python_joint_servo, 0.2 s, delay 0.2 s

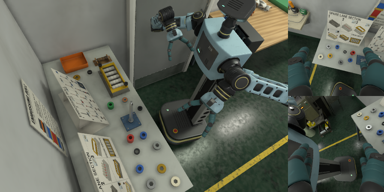R joints 66 28 -37 124 111 -87 105, 292 22 1213, -26 73 -64, 91 -3 -41, 112, tips 19 -66 131, 19 66 131, -19 66 131, -19 -66 131. L joints 44 123 -14 124 -79 72 -39, 408 435 1261, 62 24 -75, 44 -90 7, 112, tips 19 66 131, 19 -66 131, -19 -66 131, -19 66 131. Torso joints 731. Base. Camera 719 673 1893, -19 -52 -83, -97 25 7
right.servo_j([1.149, 0.494, -0.651, 2.159, 1.935, -1.517, 1.841])
right.gripper.move(0.112)
right.move_thumb(0.019, -0.066, 0.131)
right.move_index(0.019, 0.066, 0.131)
right.move_middle(-0.019, 0.066, 0.131)
right.move_ring(-0.019, -0.066, 0.131)
left.servo_j([0.766, 2.152, -0.238, 2.166, -1.375, 1.253, -0.683])
left.gripper.move(0.112)
left.move_thumb(0.019, 0.066, 0.131)
left.move_index(0.019, -0.066, 0.131)
left.move_middle(-0.019, -0.066, 0.131)
left.move_ring(-0.019, 0.066, 0.131)
torso.move(0.731)
base.move(0.000, 0.000, 0.000)

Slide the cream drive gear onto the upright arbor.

right.servo_j([1.149, 0.494, -0.651, 2.159, 1.936, -1.516, 1.842])
left.servo_j([0.400, 1.903, -0.155, 1.914, -1.158, 0.913, -0.843])
